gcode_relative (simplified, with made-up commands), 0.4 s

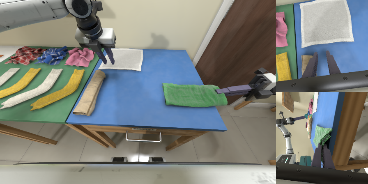R 417 -377 833, 5 96 -28, -2 -28 -96, 5. L 566 149 902, 38 -2 -93, -4 -100 0, 29. Base. Head 0 52. Camera 146 0 1180, 62 0 -78, 0 -100 0

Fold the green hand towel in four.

T1 G91 G1 X-0.9 Y-11.7 Z27.7 A-10.2 B0.4 C-0.1 S4.1
